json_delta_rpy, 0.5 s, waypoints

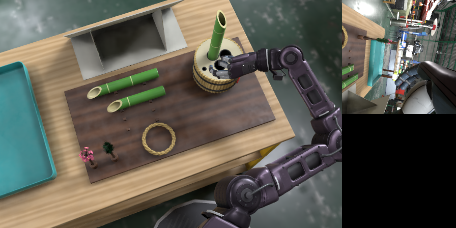R 259 -499 328, 81 -19 -56, 34 93 17, 48, tips 13 9 105, 20 69 106, 5 70 105, -8 34 55, -18 33 50. Base. Camera 174 10 1354, 13 -28 -95, -89 -45 1

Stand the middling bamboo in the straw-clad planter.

{"arm": {"position": {"x": 113.0, "y": 12.2, "z": -73.7}, "rotation": {"roll": 11.6, "pitch": 25.0, "yaw": -12.8}, "grip": 0.60, "thumb": {"thumb_x": 0.0, "thumb_y": -0.2, "thumb_z": 0.0}, "index": {"index_x": 0.0, "index_y": 0.2, "index_z": 0.0}, "middle": {"middle_x": 0.0, "middle_y": 0.2, "middle_z": 0.0}, "ring": {"ring_x": 0.2, "ring_y": 0.5, "ring_z": -0.8}, "little": {"little_x": 0.6, "little_y": 0.4, "little_z": -0.4}}, "base": {"forward": 0.0, "left": -0.1, "turn_left": 0.0}}
